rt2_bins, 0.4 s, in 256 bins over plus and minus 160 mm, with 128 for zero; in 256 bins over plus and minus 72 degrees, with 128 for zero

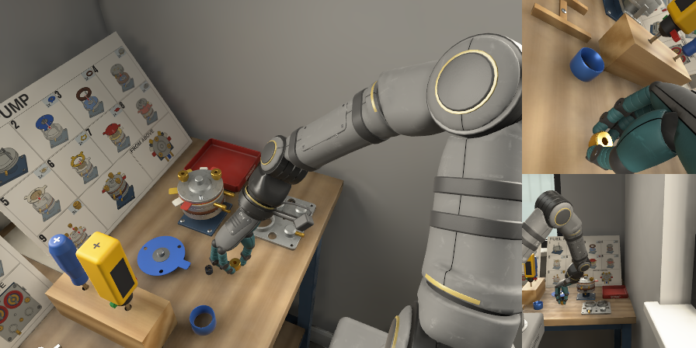R 374 -137 32, 0 1 -100, 62 79 0, 11, tips 13 28 104, 20 51 106, 5 52 105. Base. Camera 143 204 638, 33 -64 -69, -90 -43 -3

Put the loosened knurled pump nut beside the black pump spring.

0 128 128 122 128 128 117 255 127 126 129 129 129 128 128 128 128 128 128 128
